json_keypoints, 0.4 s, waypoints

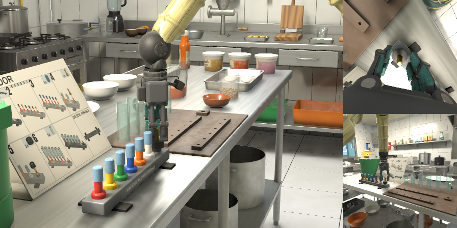R 744 -168 966, -1 0 -100, -12 99 0, 47. Base. Camera 803 1325 1388, -6 -97 -24, -100 7 -1
{"arm": {"points": [744.7, -167.5, 1085.7, 748.1, -201.3, 965.8, 739.9, -134.5, 965.6]}, "base": [0.0, 0.0, 0.000]}

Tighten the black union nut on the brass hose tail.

{"arm": {"points": [745.1, -166.5, 1086.2, 771.8, -184.9, 965.9, 715.5, -148.0, 966.6]}, "base": [0.1, 0.1, 0.000]}
